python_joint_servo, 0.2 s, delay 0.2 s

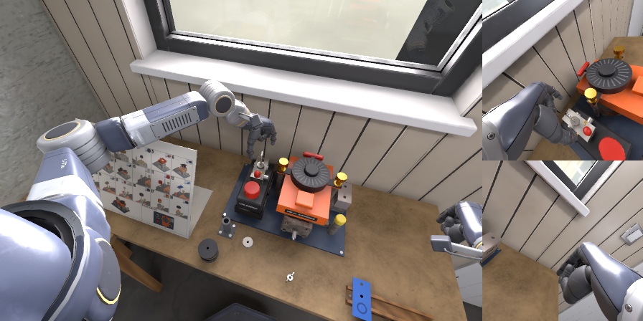R joints 98 67 -106 116 18 -37 52, 483 -365 188, 41 -6 -91, 91 -10 41, 0, tips 21 44 80, 17 48 125, 6 44 74, -10 40 66, -22 38 60. L joints 43 76 -85 83 80 -54 11, 571 112 199, -10 -17 -98, -86 51 0, 53, tips 16 0 124, 15 -92 126, 6 -44 74, -10 -40 66, -22 -39 59. Torso joints 620. Base. Camera 107 24 689, 61 21 -76, 32 -95 0
right.servo_j([1.717, 1.173, -1.856, 2.025, 0.309, -0.649, 0.910])
right.gripper.move(0.000)
right.move_thumb(0.021, 0.044, 0.080)
right.move_index(0.017, 0.048, 0.125)
right.move_middle(0.006, 0.044, 0.074)
right.move_ring(-0.010, 0.040, 0.066)
right.move_little(-0.022, 0.038, 0.060)
left.servo_j([0.751, 1.329, -1.488, 1.454, 1.398, -0.951, 0.195])
left.gripper.move(0.053)
left.move_thumb(0.016, 0.000, 0.124)
left.move_index(0.015, -0.092, 0.126)
left.move_middle(0.006, -0.044, 0.074)
left.move_ring(-0.010, -0.040, 0.066)
left.move_little(-0.022, -0.039, 0.059)
torso.move(0.620)
base.move(0.000, 0.000, 0.000)

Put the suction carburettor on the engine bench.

right.move_middle(0.006, 0.044, 0.075)
left.servo_j([0.754, 1.285, -1.512, 1.442, 1.365, -0.920, 0.180])
left.gripper.move(0.029)
left.move_thumb(0.016, -0.019, 0.106)
left.move_index(0.016, -0.078, 0.107)
left.move_ring(-0.010, -0.041, 0.066)
left.move_little(-0.021, -0.039, 0.060)
